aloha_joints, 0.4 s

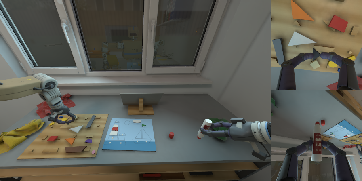R joints 113 65 -103 128 -48 -6 22, 440 -217 193, 50 48 -72, -68 73 1, 19, tips 0 -17 146, 0 18 146. L joints 109 61 -123 69 -74 13 33, 391 557 48, 1 0 -100, -43 90 0, 16, tips 0 17 130, 0 -16 131. Torso joints 415. Base. Head 14 31. Camera 116 23 546, 83 21 -52, 25 -97 0
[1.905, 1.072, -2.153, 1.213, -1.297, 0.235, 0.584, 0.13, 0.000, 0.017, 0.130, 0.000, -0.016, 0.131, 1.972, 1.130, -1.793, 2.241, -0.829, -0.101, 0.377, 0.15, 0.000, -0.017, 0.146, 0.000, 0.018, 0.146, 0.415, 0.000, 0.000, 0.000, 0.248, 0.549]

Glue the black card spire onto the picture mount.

[1.883, 0.889, -2.124, 1.333, -1.262, 0.244, 0.308, 0.01, 0.000, 0.014, 0.129, 0.000, -0.010, 0.128, 1.972, 1.131, -1.793, 2.242, -0.829, -0.101, 0.377, 0.03, 0.000, 0.004, 0.137, 0.000, -0.013, 0.130, 0.415, 0.000, 0.000, 0.000, 0.247, 0.549]
